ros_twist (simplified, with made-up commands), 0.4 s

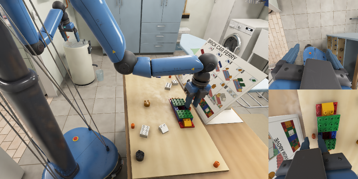R 289 -639 55, 0 1 -100, -65 76 0, 31. L 410 309 158, 21 5 -98, 34 -94 3, 94. Base. Camera -294 -650 531, 69 39 -61, 51 -86 2

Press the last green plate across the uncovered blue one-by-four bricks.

right_twist: {linear: {x: 0.008, y: -0.017, z: 0.052}, angular: {x: 0.03, y: 0.00, z: 0.00}}
right_gripper: {position: 0.031}
left_twist: {linear: {x: 0.000, y: 0.000, z: 0.000}, angular: {x: 0.00, y: 0.00, z: 0.00}}
left_gripper: {position: 0.094}
cmd_vel: {linear: {x: 0.000, y: 0.000}, angular: {z: 0.000}}
